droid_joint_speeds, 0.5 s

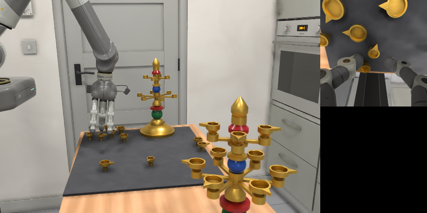R joints -21 27 -12 128 1 38 74, 432 69 81, -12 -2 -99, 12 -99 0, 36, tips 0 -30 176, 30 121 161, 0 29 178, -30 124 157. Torso joints 841. Base. Camera 616 -1077 438, 4 97 -25, 100 -5 -2

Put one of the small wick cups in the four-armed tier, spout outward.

[0.02, 0.04, 0.03, 0.01, 0.01, -0.05, -0.06, 0.76, 0.000, 0.000, 0.000, 0.000, 0.009, -0.007, 0.000, 0.000, 0.000, 0.000, 0.000, 0.000, 0.000, 0.000, 0.000, 0.000]
